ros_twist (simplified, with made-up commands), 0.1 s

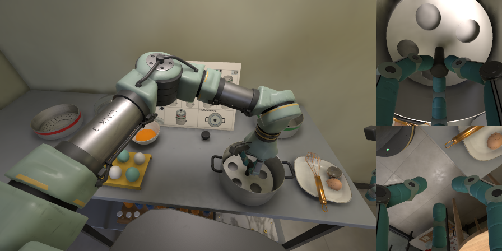R 350 -348 218, 0 0 -100, 41 -91 0, 36, tips 0 -26 146, 22 13 147, -22 13 147. L 446 -111 88, 0 0 -100, 46 89 0, 17, tips 0 16 145, 14 -8 146, -15 -9 146. Base. Head 14 44. Camera 104 17 566, 70 17 -70, 24 -97 0

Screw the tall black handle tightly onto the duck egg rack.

right_twist: {linear: {x: 0.000, y: 0.000, z: 0.000}, angular: {x: 0.00, y: 0.00, z: 0.00}}
right_gripper: {position: 0.035}
right_thumb: {thumb_x: 0.000, thumb_y: 0.000, thumb_z: 0.000}
right_index: {index_x: 0.000, index_y: 0.000, index_z: 0.000}
right_middle: {middle_x: 0.000, middle_y: 0.000, middle_z: 0.000}
left_twist: {linear: {x: 0.005, y: 0.000, z: -0.001}, angular: {x: 0.00, y: 0.00, z: -1.57}}
left_gripper: {position: 0.002}
left_thumb: {thumb_x: 0.000, thumb_y: 0.000, thumb_z: 0.000}
left_index: {index_x: 0.000, index_y: 0.000, index_z: 0.000}
left_middle: {middle_x: 0.000, middle_y: 0.000, middle_z: 0.000}
cmd_vel: {linear: {x: 0.000, y: 0.000}, angular: {z: 0.00}}
head: {pan: 0.00, tilt: 0.00}
